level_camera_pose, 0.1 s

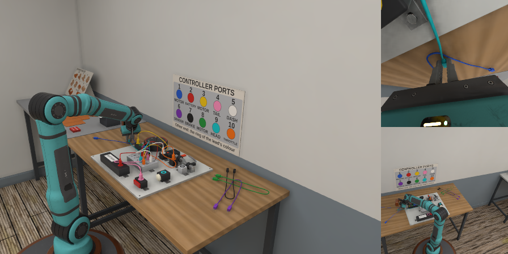R -368 700 1711, -24 86 45, -88 0 -47, 12. Base. Camera 725, 1 33 94, 100 -3 0
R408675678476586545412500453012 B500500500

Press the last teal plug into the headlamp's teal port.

R408662676485588545405500468000
